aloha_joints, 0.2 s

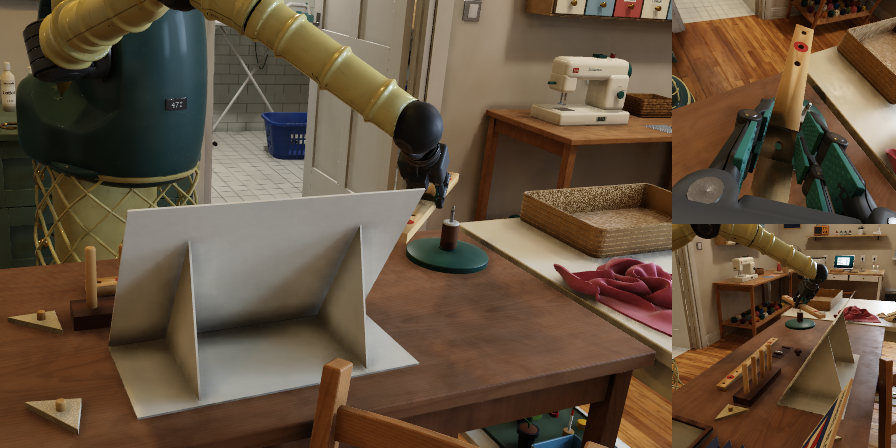R joints 115 3 31 62 20 -68 71, 877 116 158, -31 68 -67, 91 41 0, 34. Torso joints 577. Camera 1692 -1020 567, -64 69 -33, 71 70 8
[2.007, 0.055, 0.534, 1.078, 0.344, -1.195, 1.232, 0.30, 0.577]

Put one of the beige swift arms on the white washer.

[2.006, 0.045, 0.536, 1.071, 0.347, -1.194, 1.238, 0.21, 0.577]
